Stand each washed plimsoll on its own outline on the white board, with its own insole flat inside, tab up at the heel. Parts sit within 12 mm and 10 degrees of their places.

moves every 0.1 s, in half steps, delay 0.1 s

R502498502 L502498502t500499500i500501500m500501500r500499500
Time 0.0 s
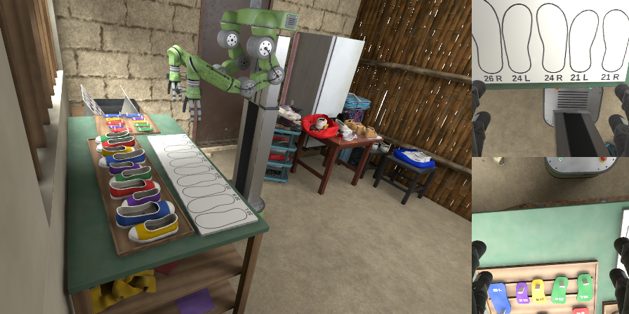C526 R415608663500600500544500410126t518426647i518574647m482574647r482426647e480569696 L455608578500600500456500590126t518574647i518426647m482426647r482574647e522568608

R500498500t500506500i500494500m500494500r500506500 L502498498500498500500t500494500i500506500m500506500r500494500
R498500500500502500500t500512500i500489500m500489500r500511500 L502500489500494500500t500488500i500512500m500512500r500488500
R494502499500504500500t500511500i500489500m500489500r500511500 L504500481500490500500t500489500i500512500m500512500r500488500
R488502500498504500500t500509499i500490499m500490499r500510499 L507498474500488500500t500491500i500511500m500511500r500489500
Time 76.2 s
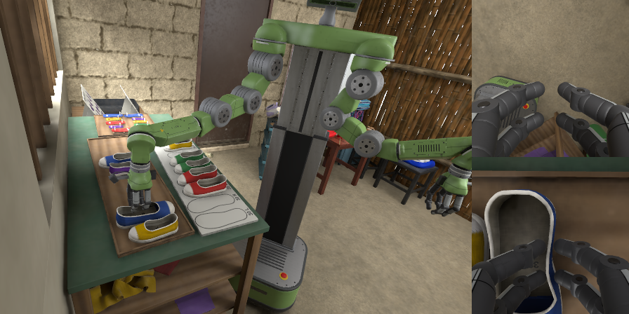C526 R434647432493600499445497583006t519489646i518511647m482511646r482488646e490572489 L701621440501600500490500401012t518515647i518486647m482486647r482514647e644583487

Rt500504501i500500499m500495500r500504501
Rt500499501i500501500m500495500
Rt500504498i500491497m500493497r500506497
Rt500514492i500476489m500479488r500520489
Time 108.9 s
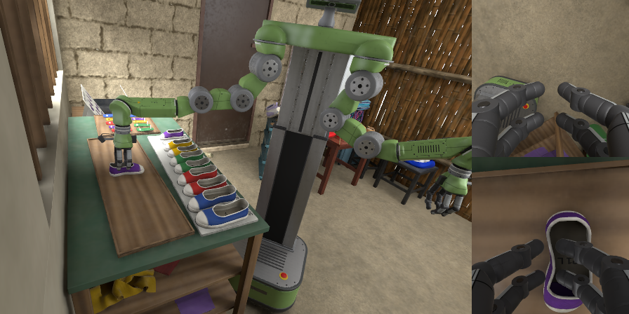C526 R398647493499599489449509586008t519488646i518512646m482512647r482488646e471571520 L701621440501600500490500401012t518515647i518486647m482486647r482514647e645584487

Rt500505500i500495500m500495500r500504500
Rt500505500i500495500m500495500r500504500
Rt500499500i500495500m500495500r500504500
Rt500501499i500498499m500498499r500501499
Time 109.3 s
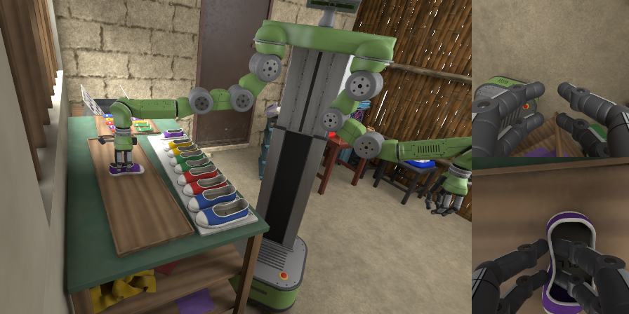C526 R398648493499599489449509586001t519492647i518509647m482508647r482491647e472571520 L701621440501600500490500401012t518515647i518486647m482486647r482514647e645584487

Rt500511495i500484492m500484492r500515493
Rt500522488i500472483m500472482r500528483
Rt500528483i500464475m500464474r500536475
hold
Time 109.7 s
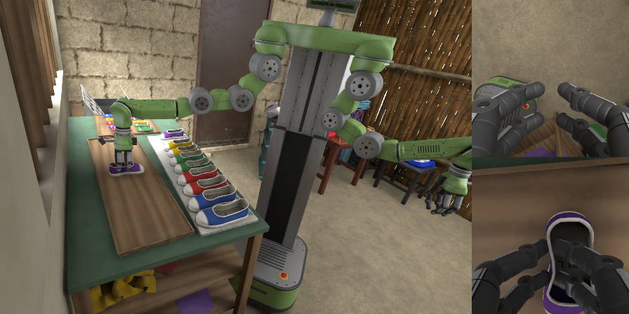C526 R398648493499599489449509586000t519493646i518506646m482506646r482493645e472572520 L701621440501600500490500401012t518515647i518486647m482486647r482514647e645584487

Ri500465475r500534477
Rt500525484
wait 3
R502478502
R502458502
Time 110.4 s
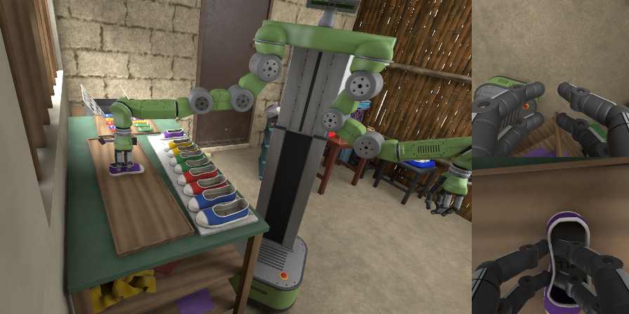C526 R398648493499599489449509586000t519494646i518506646m482506646r482494645e472572520 L701621440501600500490500401012t518515647i518486647m482486647r482514647e645584487

R500432502
R503416504
R506424509500508500500
R510448520500518500500
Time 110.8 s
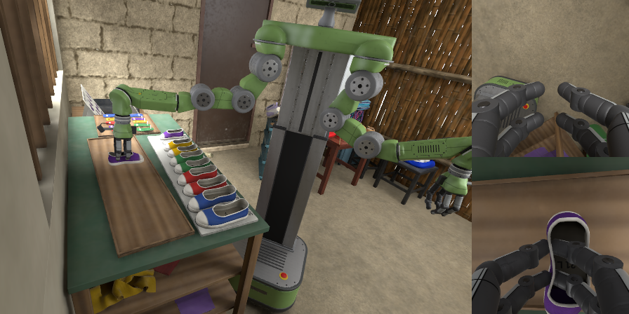C526 R398633493498599488450509586000t519494646i518506646m482506646r482494645e473568521 L701621440501600500490500401012t518515647i518486647m482486647r482514647e645584487

R516472540500534500500
R522490559500550498500
R530498574500566498500
R532498583502574500500
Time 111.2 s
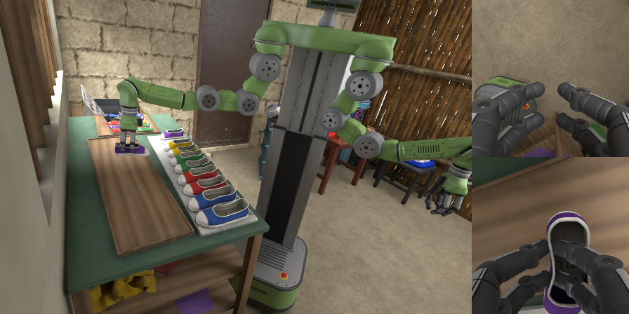C526 R402628505494599489484510598000t519494646i518506646m482506646r482494645e481571527 L701621440501600500490500401012t518515647i518486647m482486647r482514647e645584487

R535500587502576500500
R535500587500576500500
R535500585500578500500
R533498585502578500500
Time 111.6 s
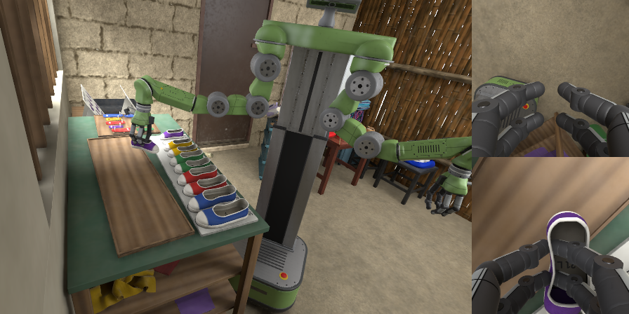C526 R408628521489599493533510594000t519494646i518506646m482506646r482494645e490576532 L701621440501600500490500401012t518515647i518486647m482486647r482514647e645584487

R533500585502578498500i500464474r500533478
R533500585502578498500
R533500587502576500500
R533500587502576500500
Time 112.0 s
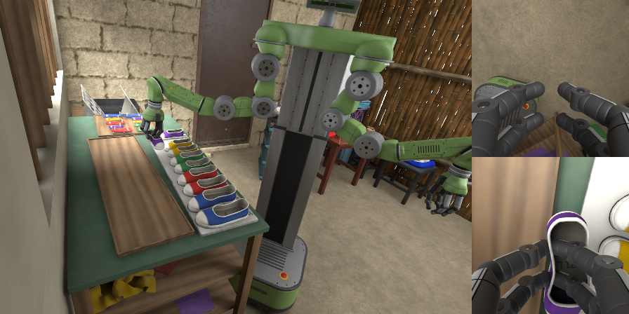C526 R415628539488599501580509560000t519494646i518506646m482506646r482494645e497581537 L701621440501600500490500401012t518515647i518486647m482486647r482514647e645584487

R533500587502578500500
R531500586502578500500
R531500586500576498500
R531500586500576498500
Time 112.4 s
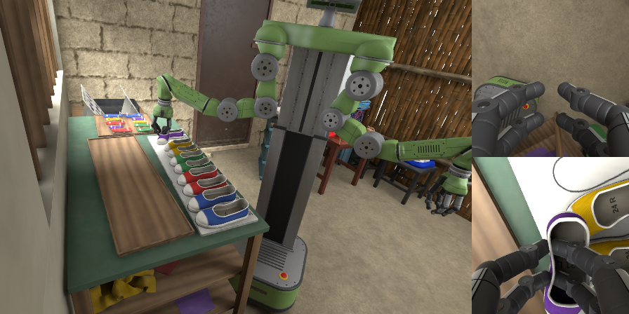C526 R422628558490599508599510507000t519494646i518506646m482506646r482494645e502584542 L701621441501600500490500401012t518515647i518486647m482486647r482514647e645584487

R531500586502576500500
R531500586502576500500
R531500586502578498500
R532500583502576498500
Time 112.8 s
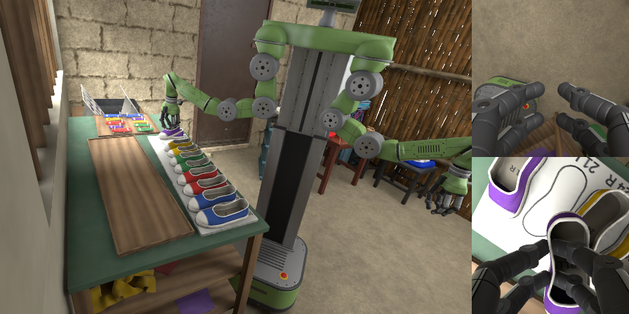C526 R429628577496599512587509452000t519494646i518506646m482506646r482494645e503585547 L701621441500600500490500401012t518515647i518486647m482486647r482514647e645584487

R529500576502568500500
R525500566502558500500
R517500548500542500500
R510500529500526500500
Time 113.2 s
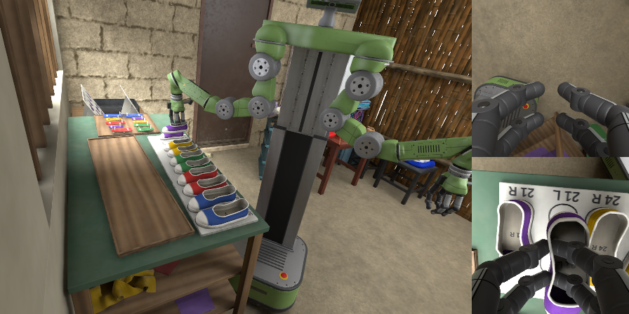C526 R435629592502599513555509417000t519494646i518506646m482506646r482494645e501585552 L701621441500600500490500401012t518515647i518486647m482486647r482514647e645584487

R504500511500512498500
hold
hold
hold
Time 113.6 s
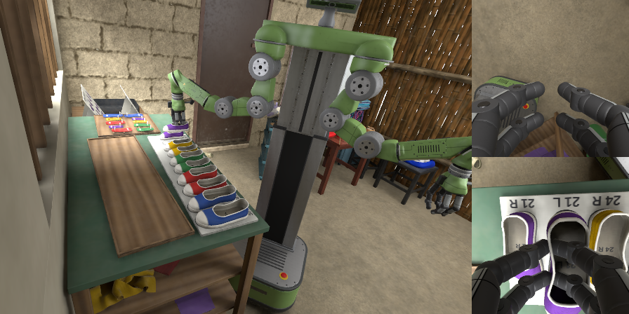C526 R436629595504599512548509413000t519494646i518506646m482506646r482494645e500585554 L701621441501600500490500401012t518515647i518486647m482486647r482514647e645584487

hold
hold
R500500500
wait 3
R502514500
R502532500502500500500
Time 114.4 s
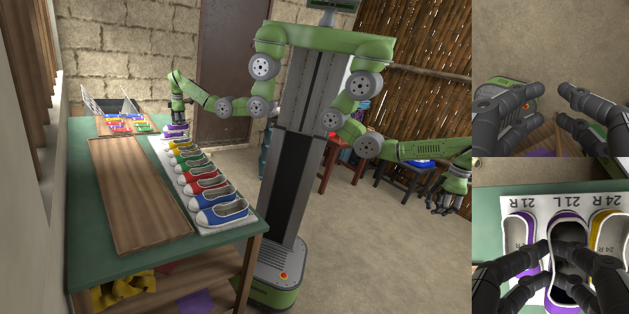C526 R436630595504599512548509413000t519494646i518506646m482506646r482494645e500585554 L701621441501600500490500401012t518515647i518486647m482486647r482514647e645584487

R502548498
R500556498502498500500r500532479
R500554500
R500544500
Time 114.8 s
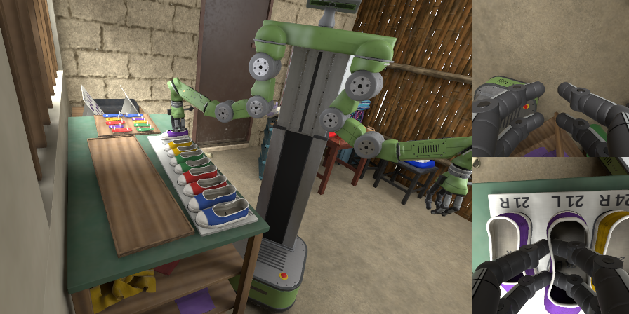C526 R436640594505599513549509413000t519494646i518506646m482506646r482494645e501589553 L701621441501600500490500401012t518515647i518486647m482486647r482514647e645584487

R502530500
R502520500t500519489i500471481m500472483r500525485
R502512500t500507497i500489495m500490496r500509496
R500506500t500499500i500501500m500501500r500499500
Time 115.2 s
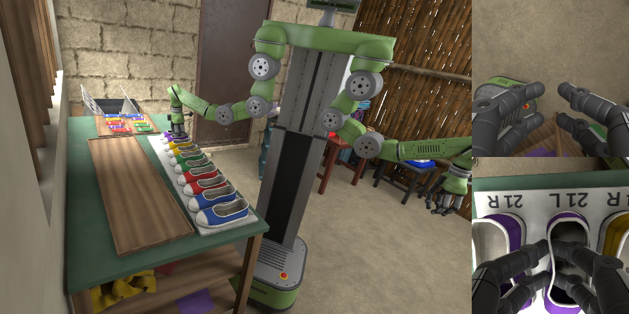C526 R436647594505599514549510413000t519493646i518506646m482506646r482493645e502593553 L701621441501600500490500401012t518515647i518486647m482486647r482514647e645584487

Rt500499500i500501500r500499500
Rt500499500i500501500m500501500r500499500
Rt500499499i500501499m500501499r500499499
Rt500497499i500503499m500503499r500497499
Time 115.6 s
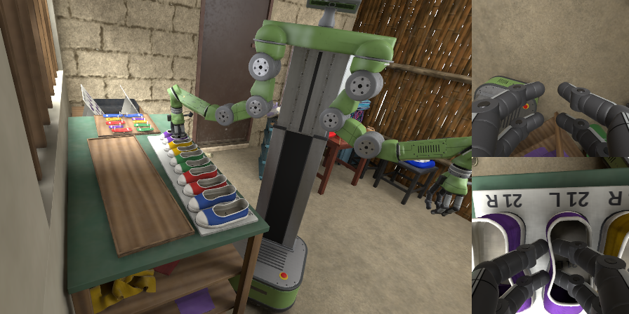C526 R436647594504599514549510413002t519491646i518509647m482509646r482491646e502593553 L701621441501600500490500401012t518515647i518486647m482486647r482514647e645584487

Rt500496499i500504499m500504499r500496499
Rt500498500i500503500m500503500r500497500
R500494500t500499501i500503501m500503501r500498501
R500470500498500500500t500499501
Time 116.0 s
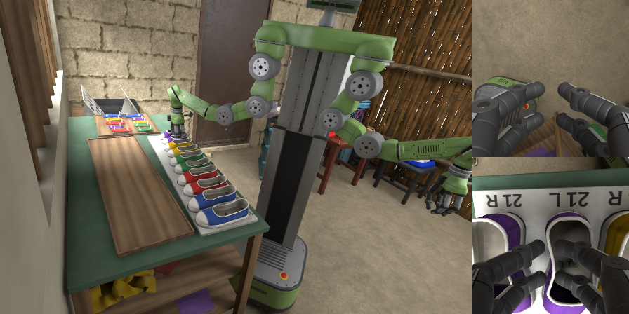C526 R436647594504599514549510413008t519488646i518512646m482512646r482488645e502593553 L701621441501600500490500401012t518515647i518486647m482486647r482514647e645584487

R500444500494500501500t500495501i500505501m500505501r500495502
R493430493491500504500t500493500i500506500m500506500r500494501
R480434481489500504500r500494501
R458458459489500504500t500497500
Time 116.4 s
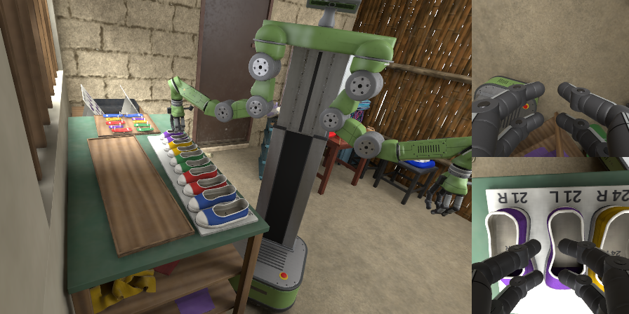C526 R433634592502600508549506413020t519481646i518518646m482518646r482482647e500587554 L701621441501600500490500401012t518515647i518486647m482486647r482514647e645584487

R436486441489500504500m500502500
R418500424489500504500
R410500413489498508500
R407500408492498510500
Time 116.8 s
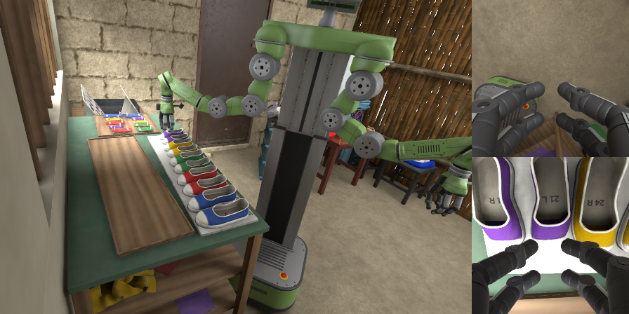C526 R417632577499600500549501413022t519480646i518519646m482519646r482481647e489585553 L701621441501600500490500401012t518515647i518486647m482486647r482514647e645584487

R407500408494498509500
R407500408494500511500
R407500410494500511500
R415500419494498511500
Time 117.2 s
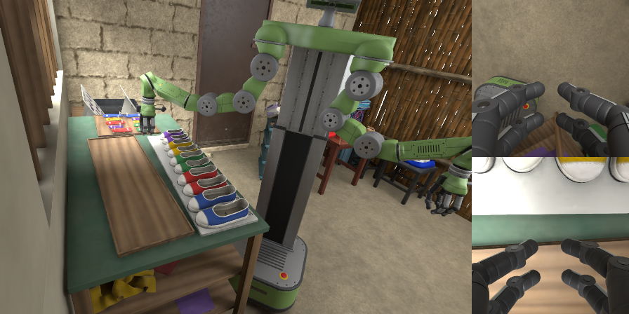C526 R399632559494600496549500413022t519480646i518519646m482519646r482481647e480582549 L701621441500600500490500401012t518515647i518486647m482486647r482514647e645584487

R428500430496498509500
R450500451497500507500
R470498471497500507500
R488498488
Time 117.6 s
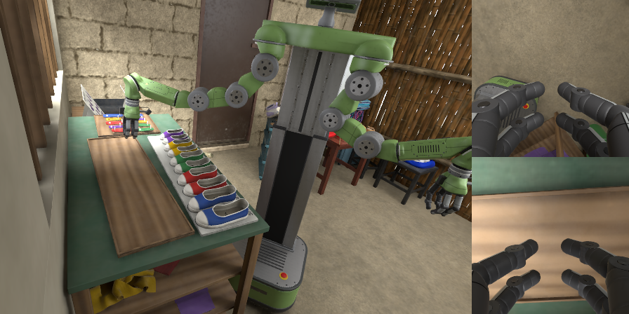C526 R385633546490599494550500414022t519480646i518519646m482519646r482481647e469576544 L701621440501600500490500401012t518515647i518486647m482486647r482514647e645584487

hold
hold
hold
hold
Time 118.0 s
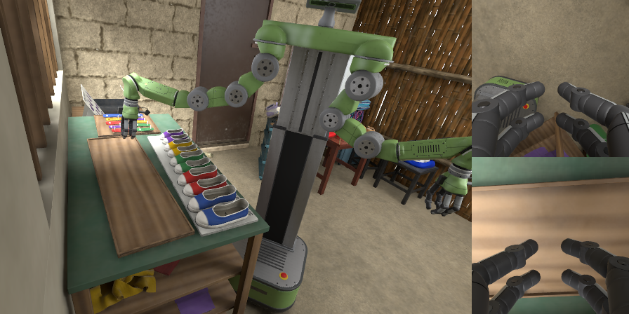C526 R384633545488599493550500414022t519480646i518519646m482519646r482481647e468576543 L701621441501600500490500401012t518515647i518486647m482486647r482514647e645584487

hold
B499499500
B495494500
B489487500
B484480500
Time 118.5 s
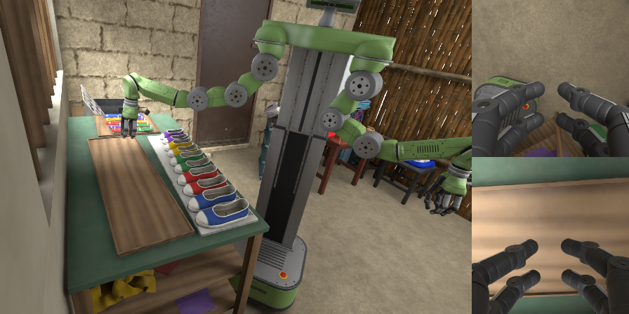C526 R383632547487599493550501414022t519480646i518519646m482519646r482481647e467576546 L700622442500600501490501401012t518515647i518486647m482486647r482514647e643584490

B478473500
R497504507 B473467500
B469461500
B466457500
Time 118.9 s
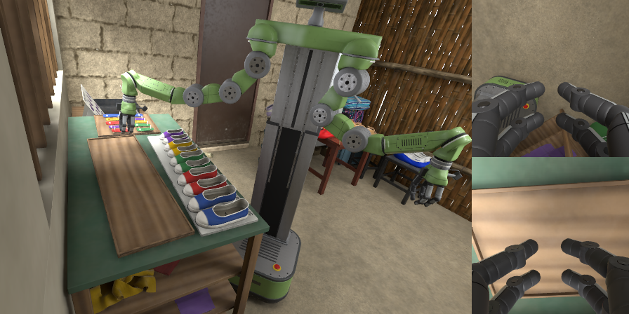C526 R375632560488599493550500414022t519480646i518519646m482519646r482481647e461576557 L692621456500600500490500401012t518515647i518486647m482486647r482514647e637584500

B462453500
B459450500
B457448501
B456446501
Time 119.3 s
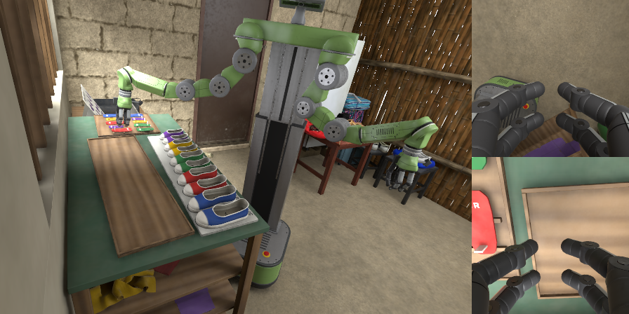C526 R360633587488599493550500414022t519480646i518519646m482519646r482481647e444576585 L677621482501600500490500401012t518515647i518486647m482486647r482514647e621584529

B456445500
B456446500
B457447500
B458449500
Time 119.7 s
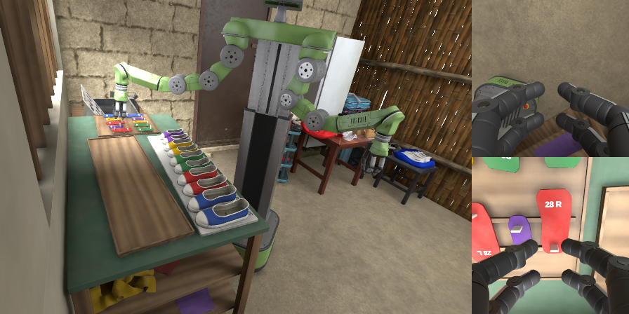C526 R345633613488599493550500414022t519480646i518519646m482519646r482481647e429576611 L662621509501600500490500400012t518515647i518486647m482486647r482514647e606584555

B461452500
B464455500
B467459500
B472465500
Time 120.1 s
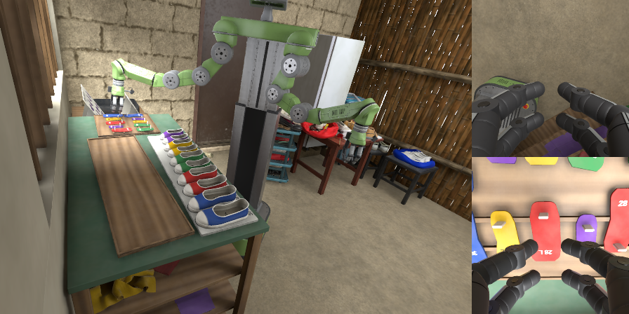C526 R332633635488599493550500414022t519480646i518519646m482519646r482481647e417576633 L649621531501600500490500400012t518515647i518486647m482486647r482514647e594584577

B477472500
B482477500
B486484500
B492491500
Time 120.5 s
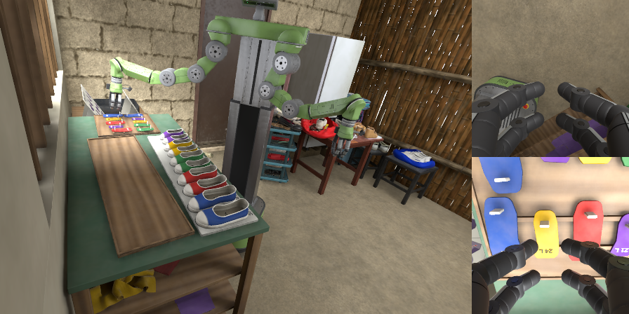C526 R326633646488599493550500414022t519480646i518519646m482519646r482481647e411576643 L643621542501600500490500400012t518515647i518486647m482486647r482514647e588584586

hold
hold
hold
hold
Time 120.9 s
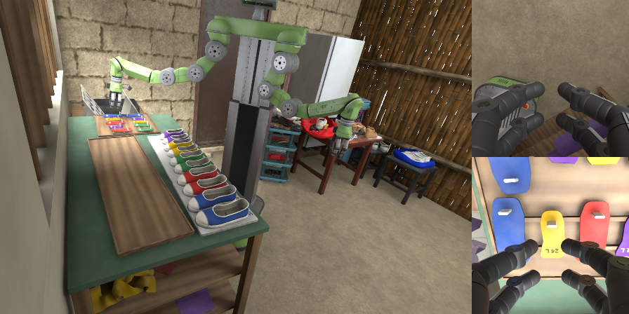C526 R326632647488599493550500414022t519480646i518519646m482519646r482481647e410576645 L643621543500600500490500400012t518515647i518486647m482486647r482514647e587584589

hold
hold
hold
hold
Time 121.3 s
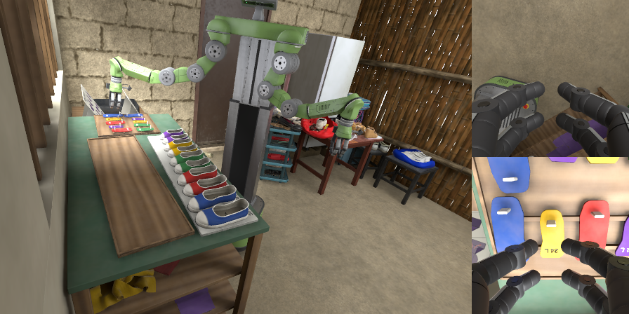C526 R325633647488599493550500414022t519480646i518519646m482519646r482481647e410576645 L642621543501600500490500400012t518515647i518486647m482486647r482514647e587584589

hold
R504512499
R506530497500502500500
R506544497
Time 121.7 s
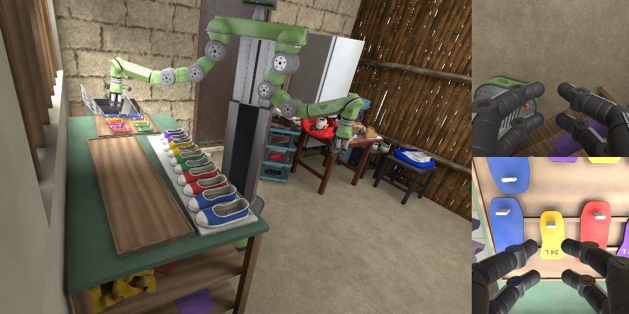C526 R326635647488599493550500414022t519480646i518519646m482519646r482481647e410576645 L643621543501600500490500400012t518515647i518486647m482486647r482514647e587584589

R504550499500502500500
R504544499
R504534499t500502500i500498500m500498500r500503500
R502522502t500505500i500496500m500496500r500505500
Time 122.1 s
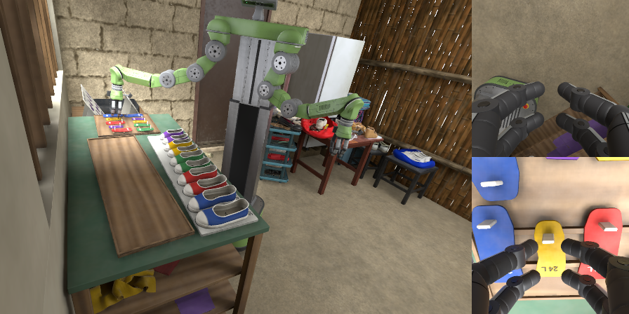C526 R326646646488599493549500413022t519481646i518519646m482519646r482481647e410580645 L642621543501600500490500400012t518515647i518486647m482486647r482514647e587584589

R500512502i500496500r500505500
Rt500505500i500496500m500496500r500505500
Rt500505500i500496500m500496500r500505500
Rt500505500i500496500m500496500r500505500
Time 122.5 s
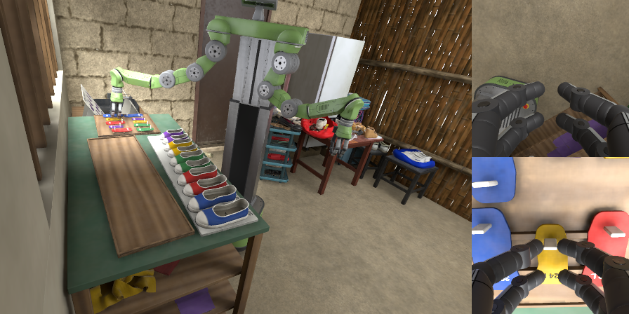C526 R326648647488599493549500413012t519487647i518515647m482515646r482487647e410580645 L643621543501600500490500400012t518515647i518486647m482486647r482514647e587584589

Rt500499500i500501500m500496500r500505500
Rm500496501r500506500
Rm500496501r500506500
Rm500495500
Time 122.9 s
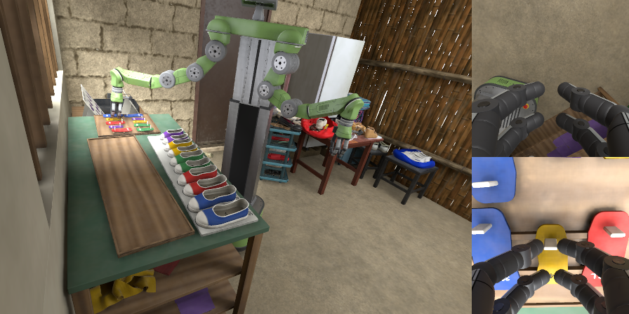C526 R326648647488599493549500413014t519486647i518516647m482510647r482493647e410580645 L643621543501600500490500400012t518515647i518486647m482486647r482514647e587584589

Rm500494500
Rt500507498i500491497m500491496r500509496
Rt500503500i500498500m500496499r500502499
Rt500501500i500499500m500496499r500503499
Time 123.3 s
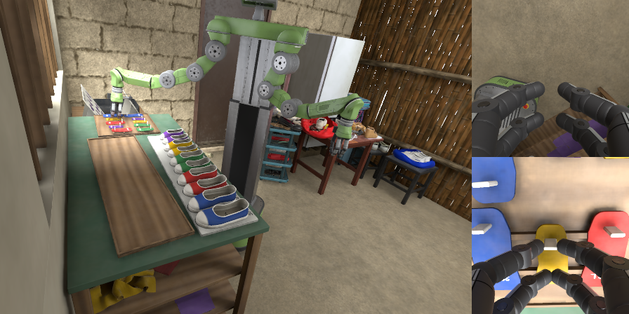C526 R326648647488599493549500413010t519487646i518514646m482507647r482495647e410580645 L643621543501600500490500400012t518515647i518486647m482486647r482514647e587584589

Rt500506497i500490496m500487494r500512494
R502498502t500512494i500481491m500479489r500520489
Rt500515493i500478489m500475486r500525486
Ri500479490
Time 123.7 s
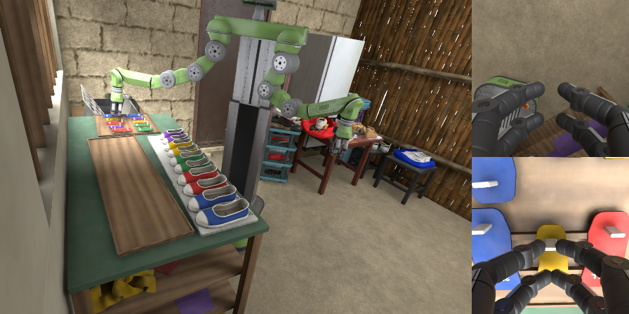C526 R326648647488599493549500413007t519489646i518512645m482506647r482496647e410580645 L643621543501600500490500400012t518515647i518486647m482486647r482514647e587584589

R502496502
hold
hold
R502480502
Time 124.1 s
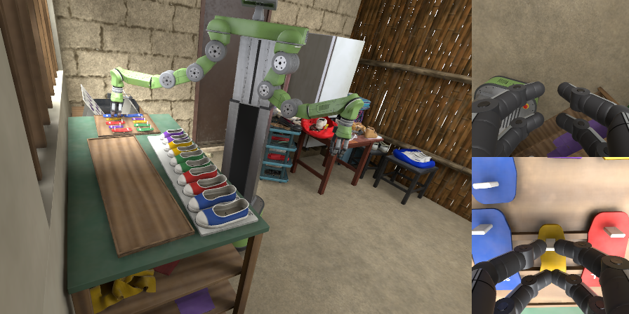C526 R326647647488599493549500413006t519489646i518511645m482506647r482496647e410580645 L643621543501600500490500400012t518515647i518486647m482486647r482514647e587584589

R502456500
R502428500
R504414499
R511422492
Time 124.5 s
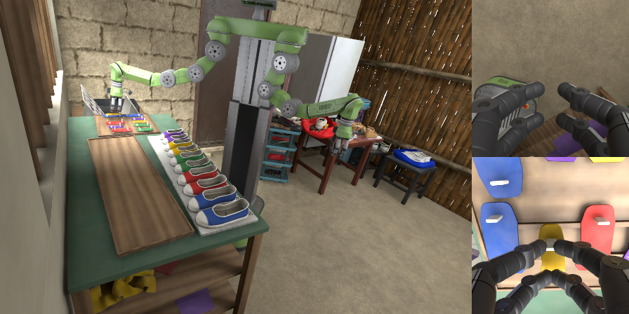C526 R326634647487599493549500413005t519490646i518511645m482506647r482496647e411578645 L642621543501600500490500400012t518515647i518486647m482486647r482514647e587584589

R523444481
R541470461502500498500
R560490442503500495500
R577500426503500493500
